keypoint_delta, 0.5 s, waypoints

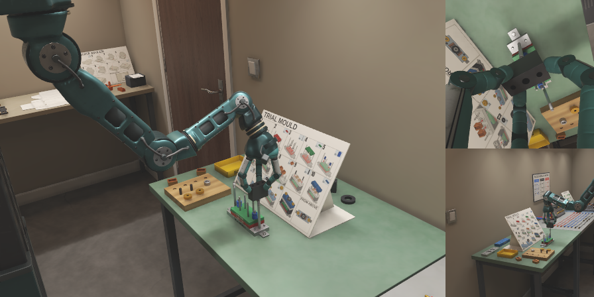R 70 583 1075, -6 100 -1, -88 -4 48, 37, tips 0 -18 151, 35 20 152, -19 11 152. Base. Camera 746, -3 39 92, 100 7 0

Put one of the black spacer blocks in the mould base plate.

R501507499487500507512501493t498520489i486492496m522478483 B500500500
